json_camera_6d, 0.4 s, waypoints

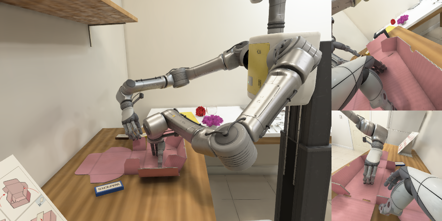R -131 118 1172, 45 88 16, -15 25 -96, 51, tips 13 17 134, 25 85 136, 6 82 136, -11 83 131. L -23 220 1054, 7 96 29, 9 28 -96, 104, tips 9 12 132, 25 -113 135, 6 -111 135, -11 -114 131. Base. Camera 489, -5 -97 -25
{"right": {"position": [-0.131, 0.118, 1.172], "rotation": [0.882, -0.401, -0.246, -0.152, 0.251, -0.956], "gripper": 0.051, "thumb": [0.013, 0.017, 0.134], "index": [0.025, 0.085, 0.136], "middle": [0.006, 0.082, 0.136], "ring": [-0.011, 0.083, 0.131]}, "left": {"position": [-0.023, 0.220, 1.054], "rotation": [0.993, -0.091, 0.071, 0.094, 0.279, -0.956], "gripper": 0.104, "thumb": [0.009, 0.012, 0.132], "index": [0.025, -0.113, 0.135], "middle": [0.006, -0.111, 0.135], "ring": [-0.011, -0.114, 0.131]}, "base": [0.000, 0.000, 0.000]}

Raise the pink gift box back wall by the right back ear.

{"right": {"position": [-0.131, 0.138, 1.177], "rotation": [0.882, -0.401, -0.247, -0.153, 0.251, -0.956], "gripper": 0.037, "thumb": [0.014, 0.022, 0.134], "index": [0.025, 0.075, 0.136], "middle": [0.007, 0.074, 0.135], "ring": [-0.011, 0.075, 0.131]}, "left": {"position": [-0.021, 0.231, 1.054], "rotation": [0.992, -0.107, 0.070, 0.097, 0.269, -0.958], "gripper": 0.093, "thumb": [0.010, 0.006, 0.133], "index": [0.025, -0.113, 0.135], "middle": [0.007, -0.108, 0.137], "ring": [-0.011, -0.114, 0.131]}, "base": [0.000, 0.000, 0.000]}
